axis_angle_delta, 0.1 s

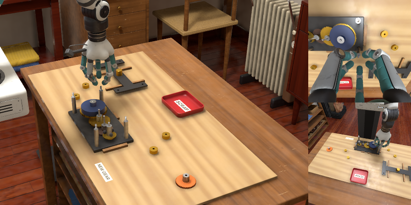R 475 191 892, 0 0 -100, 81 58 0, 33, tips 0 -25 147, 23 -8 147, 14 20 146, -14 20 147, -23 -8 147. Base. Camera -70 -1248 1748, 39 75 -53, 89 -46 1

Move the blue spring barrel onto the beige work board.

position: -3.1 -3.6 -0.1; rotation: -0.70 0.71 0.04 0.3; gripper: 3.4; thumb: 0.0 0.0 0.0; index: 0.0 0.0 0.0; middle: 0.0 0.0 0.0; ring: 0.0 0.0 0.0; little: 0.0 0.0 0.0
base: 0.0 0.0 0.0
